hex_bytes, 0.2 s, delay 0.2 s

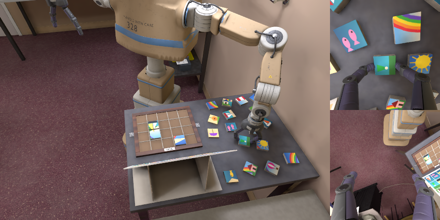R -415 426 835, 0 100 0, 88 0 -47, 126, tips 0 -74 146, 0 74 147. L 371 842 546, 0 100 0, 96 0 -27, 46, tips 0 32 146, 0 -31 147. Base. Camera 860, -1 75 66, 100 1 0

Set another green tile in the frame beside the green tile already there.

8008008008008008000008008008008008008007FC77F7508037EA857C22800800800800800800800800800
